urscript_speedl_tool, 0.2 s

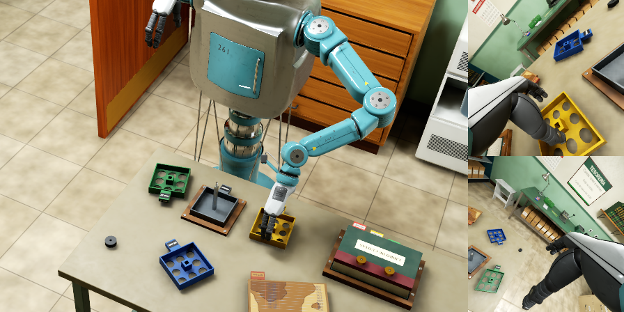R -94 1013 1539, 0 100 0, -49 0 -87, 96, tips 15 -12 123, 21 106 124, 4 106 125. L 233 1476 1293, 0 100 0, 32 0 95, 80, tips 15 1 124, 21 -94 126, 4 -94 125. Base. Camera 1530, 6 68 73, 100 -9 0

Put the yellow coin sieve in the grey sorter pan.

speedl(in_tool([0.000, 0.000, 0.000, 0.00, 0.00, 0.00]), a=5) # right
rq_move(0) # right
set_thumb([0.000, 0.000, 0.000]) # right
set_index([0.000, 0.000, 0.000]) # right
set_middle([0.000, 0.000, 0.000]) # right
speedl(in_tool([-0.005, -0.002, 0.069, 0.00, 0.00, 0.00]), a=5) # left
rq_move(52) # left
set_thumb([-0.001, -0.010, -0.001]) # left
set_index([0.000, 0.006, 0.000]) # left
set_middle([0.000, 0.006, 0.000]) # left
set_base([0.000, 0.000, 0.00])
